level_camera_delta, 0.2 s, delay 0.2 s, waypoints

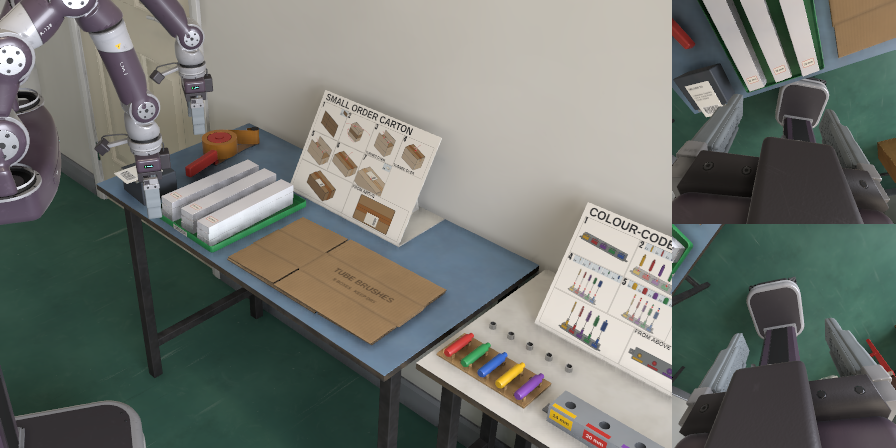R -389 950 1574, 0 100 0, 26 0 -96, 94. L -344 936 1935, 0 100 0, 26 0 -96, 94. Base. Camera 2014, 0 54 84, 100 0 0

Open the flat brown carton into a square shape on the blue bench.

R510520500500500500500 L500515505500514500461
